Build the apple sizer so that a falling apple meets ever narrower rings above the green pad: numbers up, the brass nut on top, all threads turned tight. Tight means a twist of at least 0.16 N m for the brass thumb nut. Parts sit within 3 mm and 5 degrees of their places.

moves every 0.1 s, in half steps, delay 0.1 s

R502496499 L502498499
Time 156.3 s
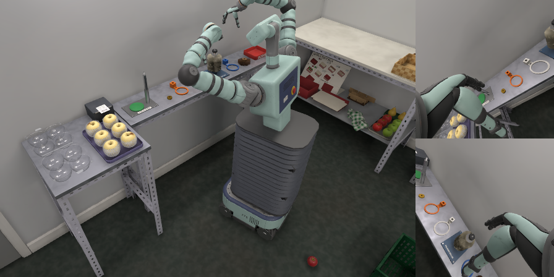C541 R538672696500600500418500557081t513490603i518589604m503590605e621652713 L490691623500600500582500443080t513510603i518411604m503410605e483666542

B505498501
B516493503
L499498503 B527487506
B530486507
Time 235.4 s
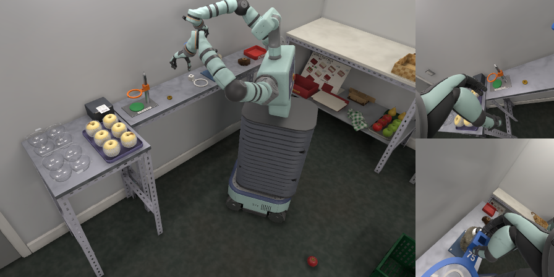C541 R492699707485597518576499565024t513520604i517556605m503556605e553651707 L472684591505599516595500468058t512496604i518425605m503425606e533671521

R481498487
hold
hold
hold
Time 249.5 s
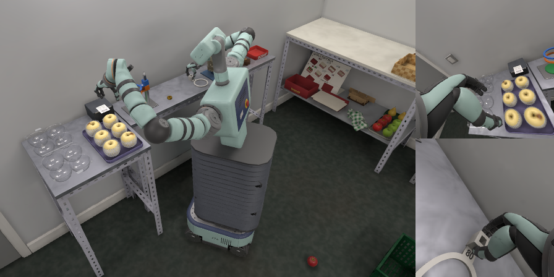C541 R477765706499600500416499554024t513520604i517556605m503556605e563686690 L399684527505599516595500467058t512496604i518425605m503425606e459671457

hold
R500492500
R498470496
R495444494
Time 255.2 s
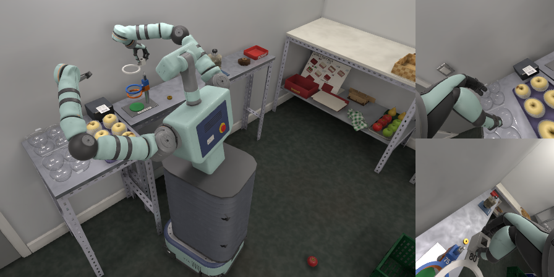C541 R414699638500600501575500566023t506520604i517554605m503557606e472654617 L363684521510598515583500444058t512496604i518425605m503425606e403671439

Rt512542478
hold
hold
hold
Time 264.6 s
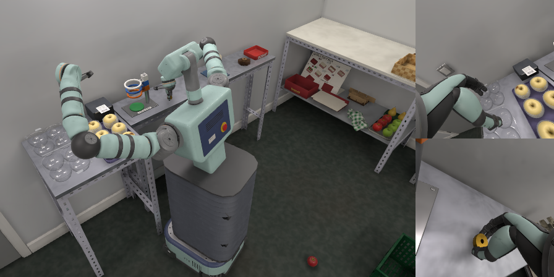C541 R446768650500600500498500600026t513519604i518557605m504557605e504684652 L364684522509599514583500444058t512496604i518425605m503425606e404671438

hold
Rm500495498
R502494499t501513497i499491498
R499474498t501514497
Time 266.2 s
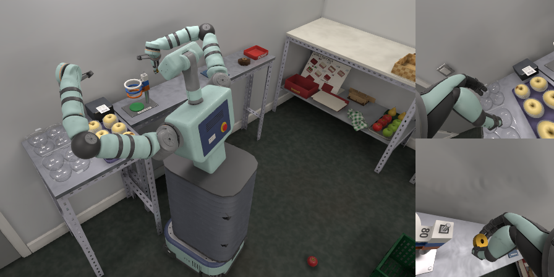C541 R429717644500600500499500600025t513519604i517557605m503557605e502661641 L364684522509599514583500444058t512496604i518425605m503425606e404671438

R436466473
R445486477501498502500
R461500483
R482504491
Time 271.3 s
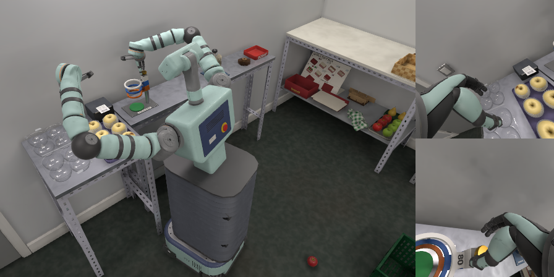C541 R409718642500600500498500600046t510507604i517566605m503566605e483663634 L364684521509599515583500444058t512496604i518425605m503425606e404671439

R526496448t502504500
R551494472t499500500
R562496486t497498500
R562496495m498489499
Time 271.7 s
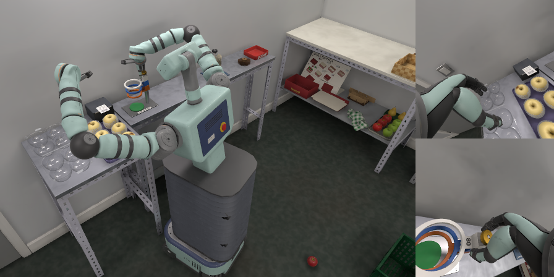C541 R414719634500600501497499600047t514514604i519572606m504576606e484660633 L363684522509599514583500444058t512496604i518425605m503425606e404671438

R541496527i498489500m499490499
R512496558i499489500m500497500
R479498554i500497500m500501500
R456500530
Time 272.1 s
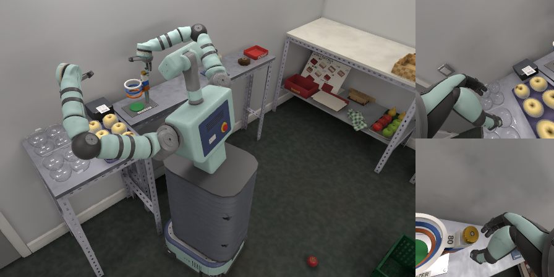C541 R420718641500600500498500600039t513513604i517565605m503565605e492660637 L364684521509599515583501444058t512496604i518425605m503425606e404671438

R446500512i500502500
R447498501t509505501
R463498469t515512502i500501500
R490500441t511514500
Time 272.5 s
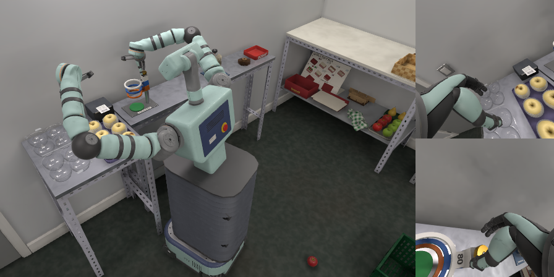C541 R409719642501600500498500600047t510507604i518566605m503566605e483663634 L364684521509599515583500444058t512496604i518425605m503425606e404671439

R526496448t502504500
R551494472t498500500
R562494486t497498500e539498521
R564496494m499489499
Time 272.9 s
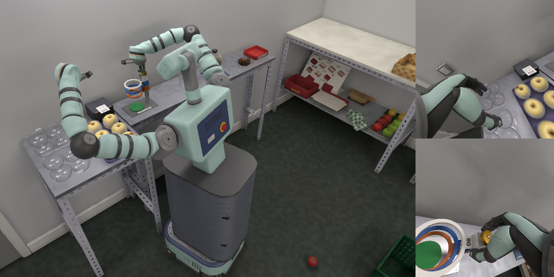C541 R414719634500600501497499600048t514514605i519572606m504575606e484660633 L363684522509599514583500444058t512496604i518425605m503425606e404671438

R541496527t499499500i498490500m500490499
R510496559i499489500m500497500
R478500552i500497500m500501500
R458502529
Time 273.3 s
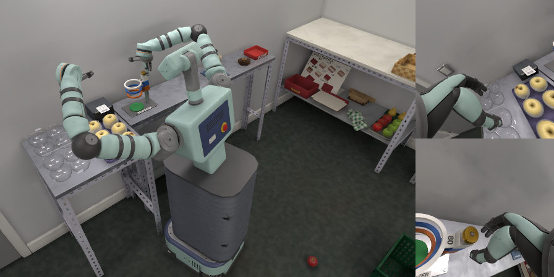C541 R420718641500600500498500600040t513513604i518565605m503564605e492661637 L364684521509599515583501444058t512496604i518425605m503425606e404671438

R449500513i500501500
R445498502t508506501i500501500
R463498469t513513501
R491500440t510514500
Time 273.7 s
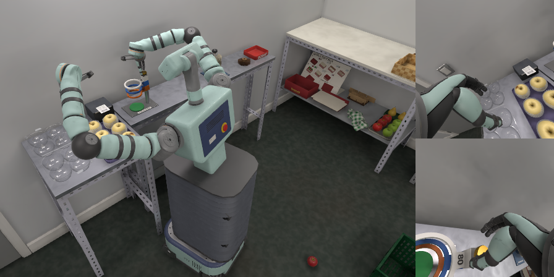C541 R409719642500600500498500600046t510507605i518565605m503566605e483663634 L364684521509599515583500444058t512496604i518425605m503425606e404671439

R525496446t502504500
R551492472t499500500
R562494486t497498500
R562496495t498498500m499489499
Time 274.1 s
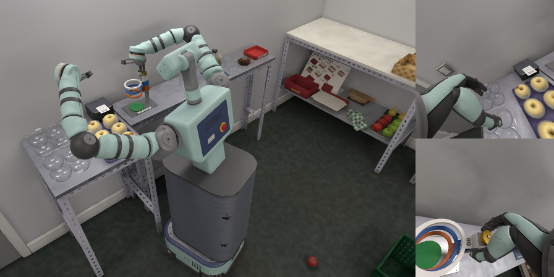C541 R414719634500600501497499600047t514514604i519572606m504575606e484660633 L363684522509599514583500444058t512496604i518425605m503425606e404671438

R541496527i498490500m500490499
R512496558i498489499m500497500
R480500551i499497500m500501500
R456502530
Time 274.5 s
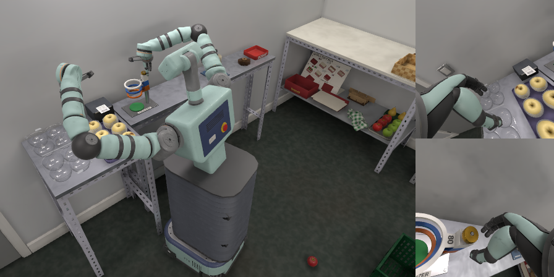C541 R420718641500600500498500600040t513513604i517565605m504564605e492660637 L364684521509599515583501444058t512496604i518425605m503425606e404671438

R447498514i500502500
R445496502t508506501
R463498469t513513501
R491500440t509514500
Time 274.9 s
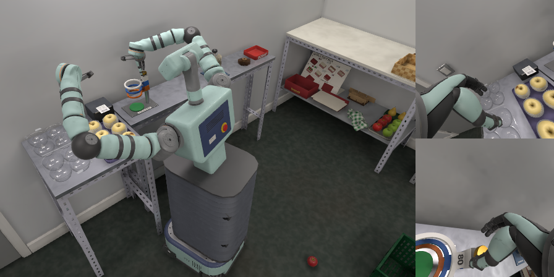C541 R409719642501600500498500600047t510507605i517566605m504566605e483663634 L364684521509599515583500444058t512496604i518425605m503425606e404671439

R526496448t502504500
R551494472t499500500
R562496486t498498500
R564496494t498498500m498489499
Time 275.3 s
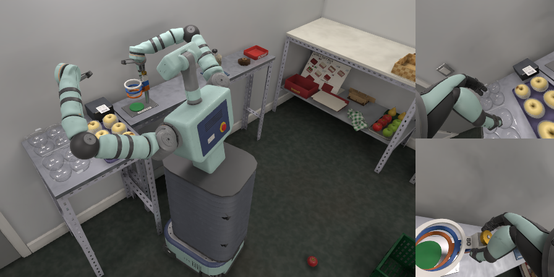C541 R413719634499600501497499600048t514514604i519572605m505576606e484660633 L363684522509599514583500444058t512496604i518425605m503425606e404671438

R541496527i498489500m499489499
R512496558i499489500m500497500
R478500552i500497500m500501500
R456502530
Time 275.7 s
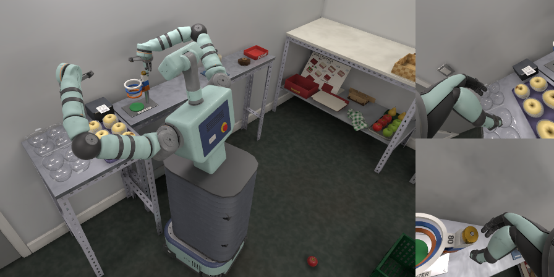C541 R420718641500600500498500600039t513513604i517565605m503564605e492660637 L364684521509599515583501444058t512496604i518425605m503425606e404671438

R447500514i500502500
R447498501t508506500
R463498469t513513501
R491498440t508513500e477498484
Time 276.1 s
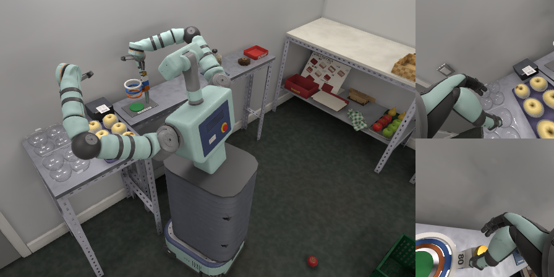C541 R409719642501600500498500600046t511508604i517566605m503566605e483662634 L364684521509599514583500444058t512496604i518425605m503425606e404671439

R526496448t501503500
R551496472
R562496486t498498500
R564496494m498489499
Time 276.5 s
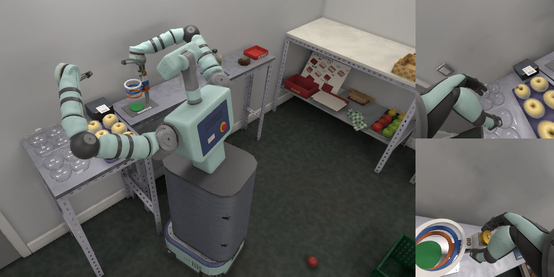C541 R414719634500600501497499600048t514514604i519573605m504576606e484661633 L363684522509599514583500444058t512496604i518425605m503425606e404671438

R541496527i498489500m499490499
R510496559i499489500m500497500
R479500554i500497500m500501500
R456502530
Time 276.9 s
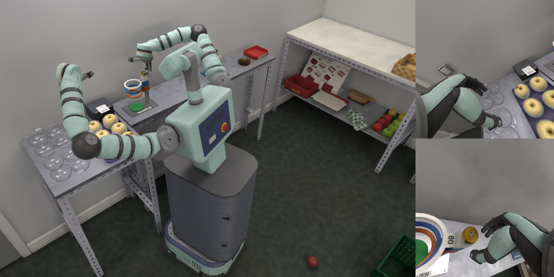C541 R420719641500600500498500600039t513513604i517565605m503565605e492661637 L364684521509599515583501444058t512496604i518425605m503425606e404671438

R446500512i500502500
R451498503t508506501
R487498486t513513501
R528500471t508513500
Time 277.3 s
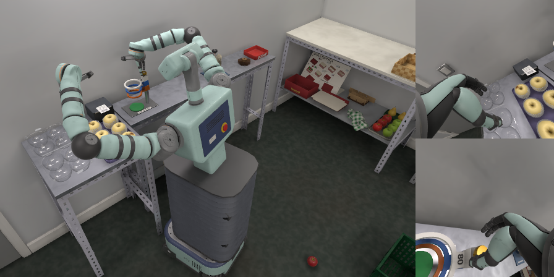C541 R410719642500600500498500600047t511507604i517566605m503566605e484663635 L363684521509599515583500444058t512496604i518425605m503425606e404671439

R535496475t502505500
R519494489t498500500
Rt497498500
hold
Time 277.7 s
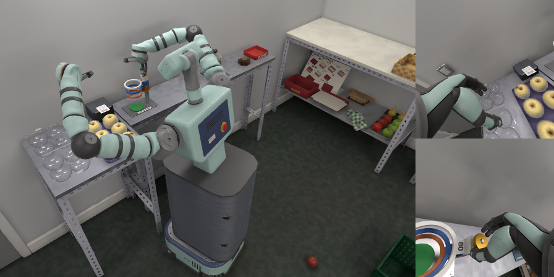C541 R414719639500600500498500600039t514514604i517566605m503566605e486661635 L364684522509599514583500444058t512496604i518425605m503425606e404671438

hold
hold
R504498500
hold
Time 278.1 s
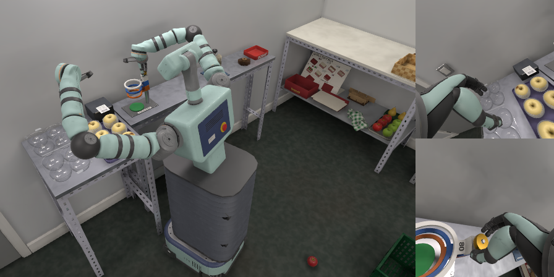C541 R414719638500600500498500600041t513513604i517566605m503566605e486661635 L363684522509599514583500444058t512496604i518425605m503425606e404671438

hold
hold
hold
R479498483
R463496469
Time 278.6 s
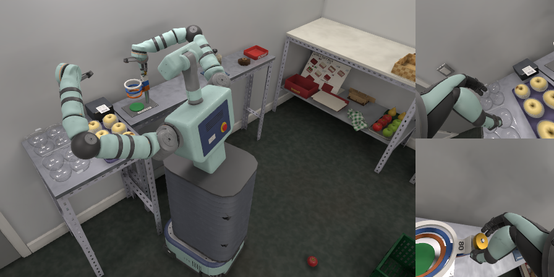C541 R414719638500600500498500600041t513513604i517566605m503566605e486661635 L363684521509599514583500444058t512496604i518425605m503425606e404671438

R493496472
R533496482m501497500
R558496488m500493499
R564496494498502501500i500498500m499488499
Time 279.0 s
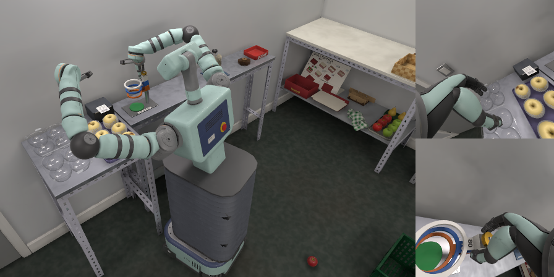C541 R412719634500600501498499600046t513513604i518568605m504575606e484660633 L363684522510599514583500444058t512496604i518425605m503425606e404671438

R543496526i498490500m499488499
R512496558i499489500m500497500
R480500551i500496500m500501500
R456500530i501500500m500503500
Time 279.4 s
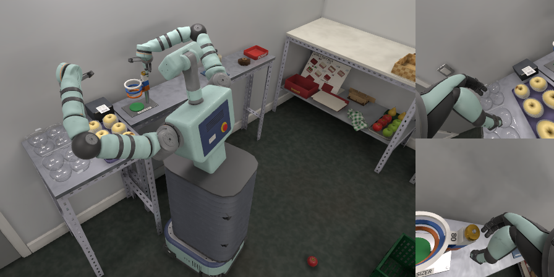C541 R420719640499600500498500600039t513513604i517566605m503563605e491660637 L364683521509599515583501444058t512496604i518425605m503425606e404671438

R446498512i500501500
R447498501t509506501
R464498471t513513501i500501500
R491498440t508512500
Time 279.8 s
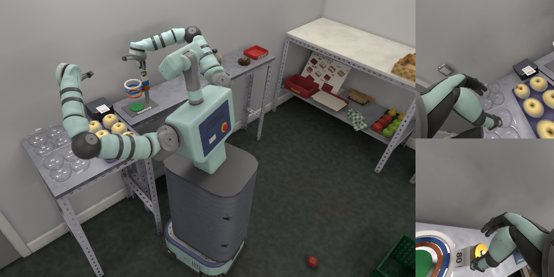C541 R410719643500600499498501600049t508504604i518565605m503566605e483663634 L364684521509599515583501444058t512496604i518425605m503425606e404671439

R525496446t501503500
R551494472t499499500e527496514
R563496488t498498500
R564496496m498489499
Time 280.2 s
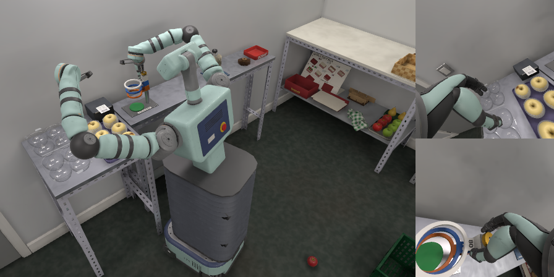C541 R412719634499600500498500600045t514514604i518567605m505576606e484661633 L363684522509599514583500444058t512496604i518425605m503425606e404671438

R543496526t499499500i497490500m499489499
R512496558i498489500m500497500
R478500552i499497500
R456502528m500502500
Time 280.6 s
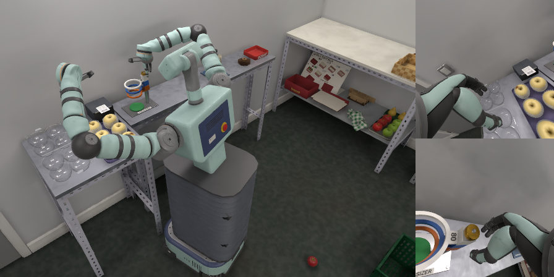C541 R420719640499600500498500600040t513513604i517565605m503564605e492661637 L364684521509599515583501444058t512496604i518425605m503425606e404671438

R446500512i500502500
R449498504t508506501m500501500
R487498486t512513501
R527500469t510514500
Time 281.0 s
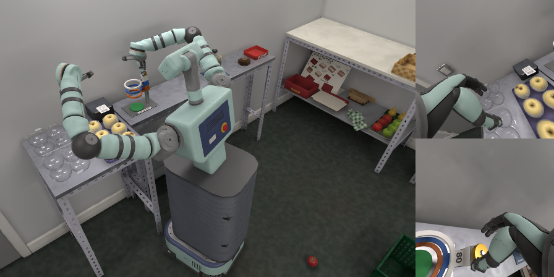C541 R410719643500600500498500600050t507503604i517566605m503566605e483663635 L364684521509599515583501444058t512496604i518425605m503425606e404671439

R535498475t502504500
Rt499499500
Rt497497500
Rt498498500
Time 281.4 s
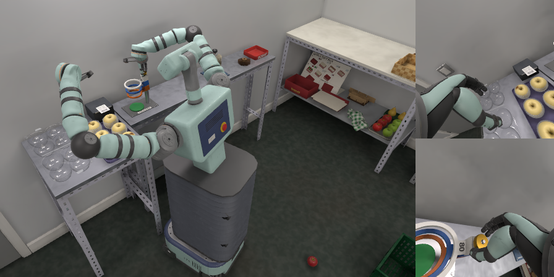C541 R414719639499600500498500600039t515514604i517566605m503566605e486661635 L364684522509599514583500444058t512496604i518425605m503425606e404671438

hold
R503498501
R504496500500492500500t500506500i500495500m500495500
R506496499500478500500t500511500i500489500m500489500
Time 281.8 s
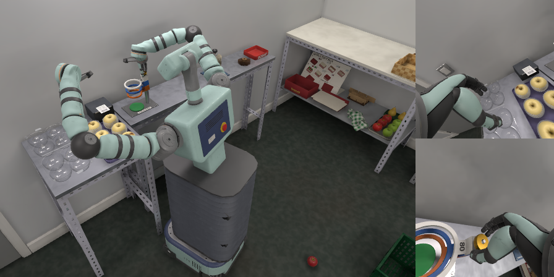C541 R414719638500600500498500600041t513513604i517566605m503566605e486662635 L363684521509599514583500444058t512496604i518425605m503425606e404671439

R505496497500470500500t500512500i500488500m500488500
R504496500500466500500t500502500i500498500m500499500
R503498501500466500500t500510497i500495498m500501499
R504498500500466500500t500522492i500487495m501497497
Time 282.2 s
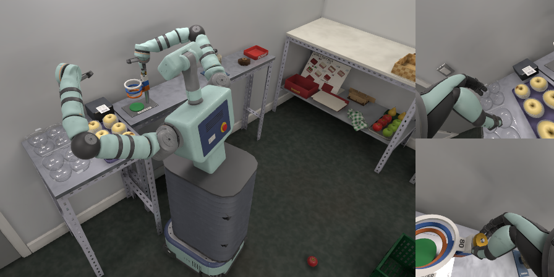C541 R414719638500600500478500598027t514519605i517559606m503557606e491662638 L363684521509599514583500444058t512496604i518425605m503425606e404671438

R504496500500474500500t501529489i500483494m501493497
hold
Rt500529488i499480493m500490497
hold
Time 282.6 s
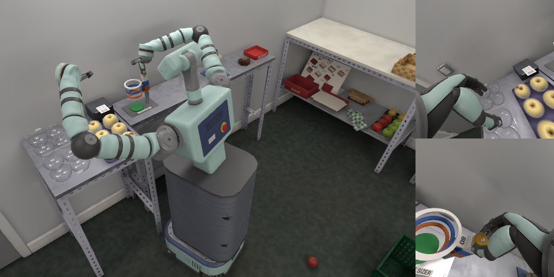C541 R414719638501600500461500592024t516522604i518558605m504558604e494663640 L363684521509599514583500444058t512496604i518425605m503425606e404671438

Rt499529488
hold
R505496497501506502500
R507496492501520502500
R506496490500530500500t498528488
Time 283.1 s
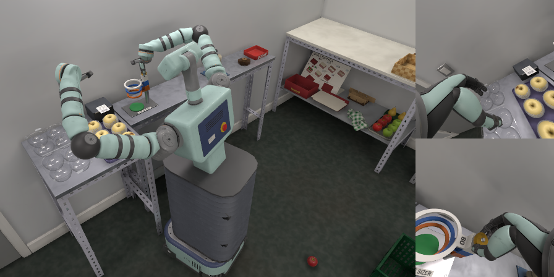C541 R414719638500600500464500593023t515522604i517558605m502558605e494663640 L363684522509599514583500444058t512496604i518425605m503425606e404671438

R507496492500534500500
R508496494498536501500
R508496494498536501500t502526490i499478493m501488496
R508496494499536498500
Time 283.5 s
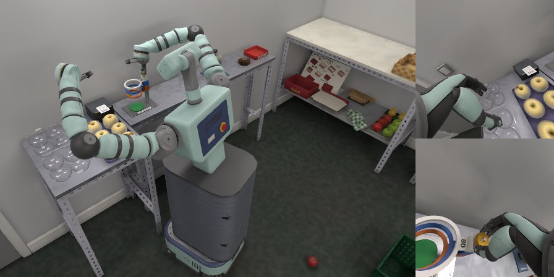C541 R414719637499600500489500599023t510524603i518559605m503560605e489661637 L363684522509599514583500444058t512496604i518425605m503425606e404671438

R508496494499536498500
R510496493500536500500t506526490i498478492m501486495
R510496493500538500500
R508496494500538500500t508526490
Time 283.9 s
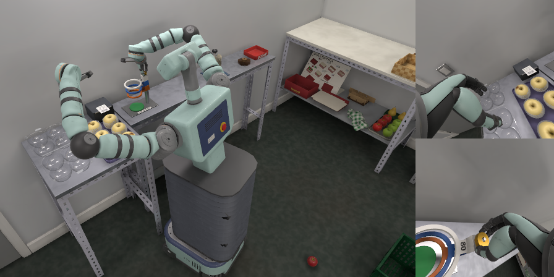C541 R414719637500600500514500599023t508524603i520559605m504560605e483660633 L363684522509599514583500444058t512496604i518425605m503425606e404671438

R507496492498536501500
R507496492497536499500t510526489
R507496492499538498500
R507496492500538500500
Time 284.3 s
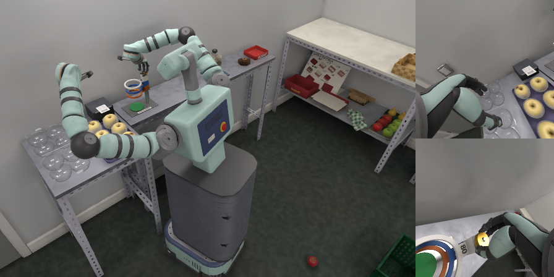C541 R414719638500600500539500592023t508524603i521558605m504560605e478660629 L363684522509599514583500444058t512496604i518425605m503425606e404671438

R507496492498538501500t512526489
R506496490500530500500
R505496491500516500500t514526489i496478492
R501496493
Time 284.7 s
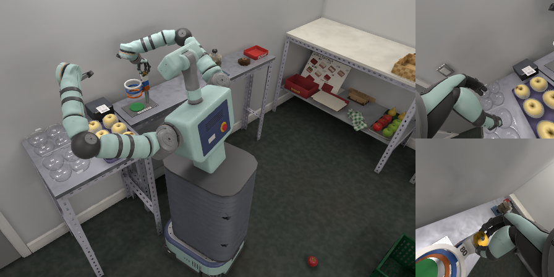C541 R414719637500600501558500581022t508524603i521559605m504559605e474661626 L364684522509599514583500444058t512496604i518425605m503425606e404671438

Rt514526489i496476491
hold
Rt499490500i500500501m500499500
Rt496477500i499500500m500500501
Rt496479500i499500500m500499500
